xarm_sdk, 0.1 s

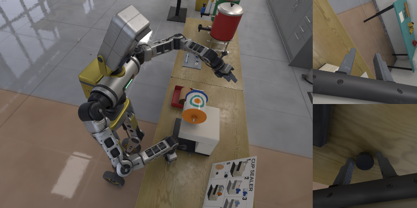R 398 -87 17, 0 0 -100, 68 -74 0, 50. L 604 322 423, 76 14 -64, 59 -57 57, 40. Base. Camera 449 -582 1134, -19 61 -77, 93 36 5
right.set_servo_cartesian([398.1, -86.6, 16.7, 179.9, -0.1, 42.5])
right.set_gripper_position(389)
left.set_servo_cartesian([603.7, 322.3, 423.2, 138.2, -30.7, 70.5])
left.set_gripper_position(308)
base.move(0.0, 0.0, 0.0)

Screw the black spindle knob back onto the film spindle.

right.set_servo_cartesian([398.0, -86.6, 16.7, 179.9, -0.1, 42.5])
right.set_gripper_position(80)
left.set_servo_cartesian([603.7, 322.2, 423.2, 138.2, -30.7, 70.5])
base.move(-0.1, 0.0, 0.0)
